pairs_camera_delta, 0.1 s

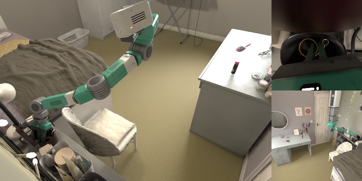R -547 288 1030, -12 94 32, -93 -22 31, 13. Base. Camera 1739, -5 -74 -68

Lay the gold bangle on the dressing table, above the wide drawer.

position x=+0 y=+1 z=+1 rotation rx=+0.0 ry=+0.0 rz=+0.0 | base forward=+0 left=+0 turn_left=+0.0
